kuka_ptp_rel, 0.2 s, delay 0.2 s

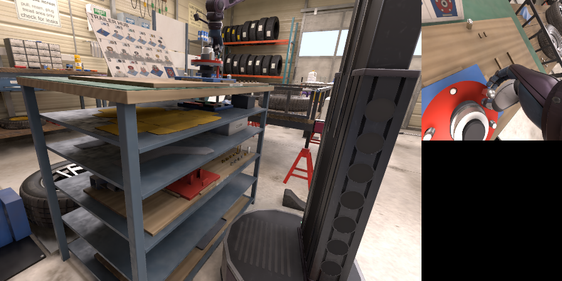R joints 70 48 -107 97 60 -72 144, 441 -228 978, -4 37 -93, 11 -92 -37, 26, tips 13 20 104, 21 58 105, 6 59 105, -8 33 51, -18 33 46. Torso joints 893. Base. Camera 131 707 891, 28 -91 -30, -95 -31 5

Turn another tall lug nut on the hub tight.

PTP_REL {A1 1.60, A2 1.04, A3 -2.55, A4 0.17, A5 -1.55, A6 7.52, A7 -21.48}
GRIP(31.0)
SET_ring({ring_x 0.0, ring_y -0.1, ring_z 1.4})
